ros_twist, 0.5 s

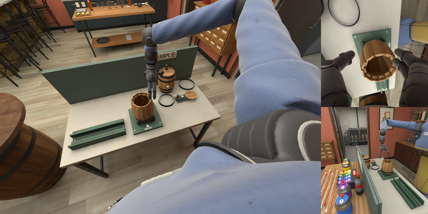R 701 -300 275, -12 12 -99, -91 38 16, 109, tips 0 -66 177, 15 65 179, -15 65 179. Base. Camera 123 -46 887, 54 -31 -79, -50 -87 0

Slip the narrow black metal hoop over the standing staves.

twist: {linear: {x: 0.067, y: -0.180, z: -0.126}, angular: {x: -0.03, y: -0.16, z: 0.65}}
gripper: {position: 0.152}
thumb: {thumb_x: 0.000, thumb_y: -0.046, thumb_z: -0.009}
index: {index_x: 0.000, index_y: 0.045, index_z: -0.008}
middle: {middle_x: 0.000, middle_y: 0.044, middle_z: -0.009}
cmd_vel: {linear: {x: 0.000, y: 0.000}, angular: {z: 0.000}}
